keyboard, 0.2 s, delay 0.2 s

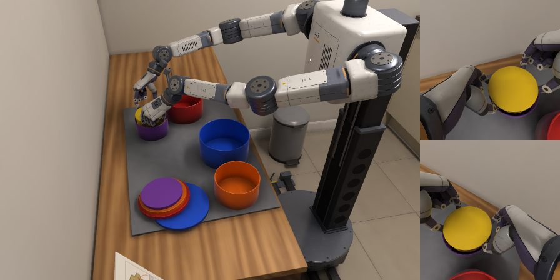R -274 824 1209, 13 94 -33, -94 0 -35, 35, tips 10 14 124, 13 83 125, 6 44 67, -10 41 60, -21 40 54. L -237 826 1107, -13 94 31, 92 -1 40, 36, tips 9 -12 124, 13 -81 125, 6 -44 68, -10 -41 61, -22 -40 55. Base. Camera 935, -1 64 77, 100 1 0

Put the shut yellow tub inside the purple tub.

R> a13 f1 w23 q6 x1 thumb 0 -1 1 index 0 2 1 middle 0 0 2 ring 0 -1 1 little 0 -1 1 L> d4 f1 s19 e6 x3 thumb 0 2 0 index 0 -2 0 ring 0 1 1 little 0 1 1
